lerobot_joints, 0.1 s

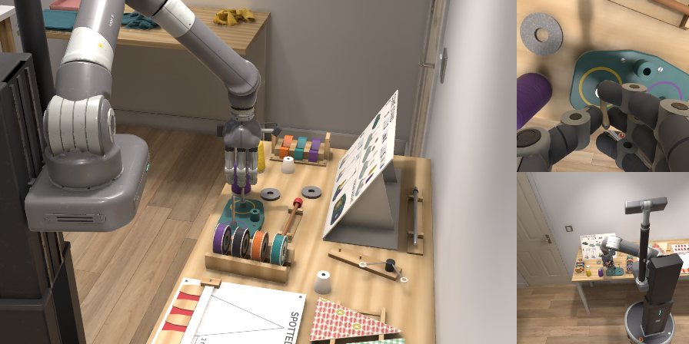R joints -93 53 -52 115 43 54 82, 366 355 111, 0 -6 -100, -2 -100 6, 2, tips 0 -12 175, 30 3 175, 0 14 180, -30 4 176. Torso joints 900. Base. Camera 417 -1145 1010, 0 86 -51, 100 1 1
{"j1.pos": -92.9, "j2.pos": 53.0, "j3.pos": -52.2, "j4.pos": 115.4, "j5.pos": 43.2, "j6.pos": 53.5, "j7.pos": 82.4, "grip.pos": 1, "thumb_x.pos": 0.0, "thumb_y.pos": -11.9, "thumb_z.pos": 175.3, "index_x.pos": 30.3, "index_y.pos": 3.3, "index_z.pos": 175.2, "middle_x.pos": 0.0, "middle_y.pos": 13.7, "middle_z.pos": 179.7, "ring_x.pos": -30.3, "ring_y.pos": 4.3, "ring_z.pos": 175.7, "t1.pos": 900.3, "forward.pos": 0.0, "left.pos": 0.0, "turn_left.pos": 0.0}

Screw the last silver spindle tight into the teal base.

{"j1.pos": -95.2, "j2.pos": 57.1, "j3.pos": -57.2, "j4.pos": 114.9, "j5.pos": 46.9, "j6.pos": 60.5, "j7.pos": 103.8, "grip.pos": 0, "thumb_x.pos": 0.0, "thumb_y.pos": -2.1, "thumb_z.pos": 171.0, "index_x.pos": 30.3, "index_y.pos": 3.6, "index_z.pos": 175.2, "middle_x.pos": 0.0, "middle_y.pos": -0.1, "middle_z.pos": 174.2, "ring_x.pos": -30.3, "ring_y.pos": 4.2, "ring_z.pos": 175.7, "t1.pos": 900.4, "forward.pos": 0.1, "left.pos": 0.0, "turn_left.pos": 0.0}
